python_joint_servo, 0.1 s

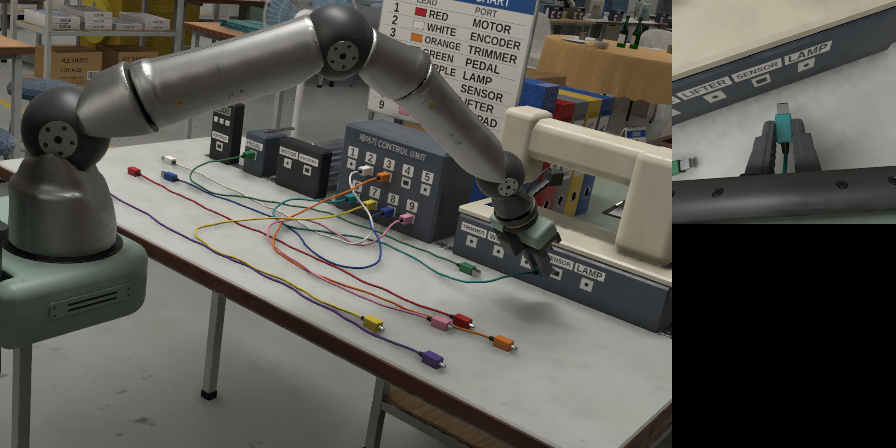R joints 45 60 18 69 0 15 -25, 711 -416 872, 62 -19 -76, -28 -96 1, 15. Torso joints 514. Base. Camera -615 -978 1364, 75 58 -32, 64 -76 14
arm.servo_j([0.784, 1.040, 0.313, 1.211, -0.004, 0.256, -0.428])
arm.gripper.move(0.015)
torso.move(0.514)
base.move(0.000, 0.000, 0.000)

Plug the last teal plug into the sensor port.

arm.servo_j([0.871, 1.121, 0.469, 1.118, -0.055, 0.362, -0.610])
arm.gripper.move(0.000)
